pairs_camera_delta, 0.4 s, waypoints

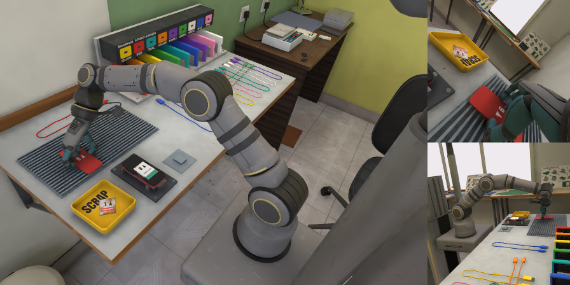R -345 47 745, -3 77 64, -52 53 -67, 27, tips 13 13 91, 13 67 91, 5 37 59. Base. Camera 586, 11 -73 -67

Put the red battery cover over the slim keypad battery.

position x=+22 y=-18 z=-21 rotation rx=+0.3 ry=+0.2 rz=+0.6 grip=-15 thumb thumb_x=+0 thumb_y=+7 thumb_z=-1 index index_x=+1 index_y=-8 index_z=-2 middle middle_x=+0 middle_y=+0 middle_z=-4 | base forward=+0 left=+0 turn_left=+0.0
